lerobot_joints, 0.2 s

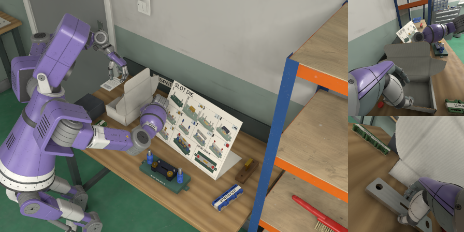R joints 78 10 -62 64 79 -66 -68, 526 72 16, 13 3 -99, -23 97 0, 38, tips 15 18 124, 24 71 125, 5 71 125, -10 40 60. L joints 101 74 -77 100 114 -65 -16, 454 268 198, -30 -20 -93, -73 68 9, 36, tips 15 -21 124, 24 -72 125, 7 -72 126, -10 -40 66. Torso joints 441. Base. Camera -131 -1273 1398, 38 64 -67, 85 -52 -1
{"right_j1.pos": 78.3, "right_j2.pos": 9.7, "right_j3.pos": -61.8, "right_j4.pos": 63.7, "right_j5.pos": 79.3, "right_j6.pos": -66.3, "right_j7.pos": -67.7, "right_grip.pos": 39, "right_thumb_x.pos": 14.9, "right_thumb_y.pos": 18.0, "right_thumb_z.pos": 124.5, "right_index_x.pos": 23.7, "right_index_y.pos": 70.7, "right_index_z.pos": 125.2, "right_middle_x.pos": 5.5, "right_middle_y.pos": 70.8, "right_middle_z.pos": 125.2, "right_ring_x.pos": -10.0, "right_ring_y.pos": 40.4, "right_ring_z.pos": 59.5, "left_j1.pos": 101.0, "left_j2.pos": 74.1, "left_j3.pos": -77.0, "left_j4.pos": 99.9, "left_j5.pos": 114.3, "left_j6.pos": -65.3, "left_j7.pos": -16.1, "left_grip.pos": 38, "left_thumb_x.pos": 14.7, "left_thumb_y.pos": -21.3, "left_thumb_z.pos": 124.4, "left_index_x.pos": 24.2, "left_index_y.pos": -72.5, "left_index_z.pos": 125.5, "left_middle_x.pos": 6.5, "left_middle_y.pos": -72.3, "left_middle_z.pos": 125.7, "left_ring_x.pos": -9.8, "left_ring_y.pos": -40.2, "left_ring_z.pos": 65.9, "t1.pos": 440.7, "forward.pos": 0.0, "left.pos": 0.0, "turn_left.pos": 0.0}

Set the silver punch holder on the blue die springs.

{"right_j1.pos": 78.2, "right_j2.pos": 9.7, "right_j3.pos": -61.9, "right_j4.pos": 63.5, "right_j5.pos": 79.2, "right_j6.pos": -66.3, "right_j7.pos": -67.8, "right_grip.pos": 24, "right_thumb_x.pos": 18.1, "right_thumb_y.pos": 53.9, "right_thumb_z.pos": 113.3, "right_index_x.pos": 21.6, "right_index_y.pos": 51.1, "right_index_z.pos": 119.3, "right_middle_x.pos": 5.0, "right_middle_y.pos": 52.2, "right_middle_z.pos": 118.2, "right_ring_x.pos": -10.0, "right_ring_y.pos": 41.4, "right_ring_z.pos": 57.5, "left_j1.pos": 101.0, "left_j2.pos": 74.0, "left_j3.pos": -77.0, "left_j4.pos": 99.8, "left_j5.pos": 114.2, "left_j6.pos": -65.3, "left_j7.pos": -16.1, "left_grip.pos": 37, "left_thumb_x.pos": 14.8, "left_thumb_y.pos": -21.2, "left_thumb_z.pos": 124.4, "left_index_x.pos": 24.2, "left_index_y.pos": -72.5, "left_index_z.pos": 125.5, "left_middle_x.pos": 6.6, "left_middle_y.pos": -72.3, "left_middle_z.pos": 125.7, "left_ring_x.pos": -9.8, "left_ring_y.pos": -40.2, "left_ring_z.pos": 66.0, "t1.pos": 440.7, "forward.pos": 0.0, "left.pos": -0.1, "turn_left.pos": 0.0}
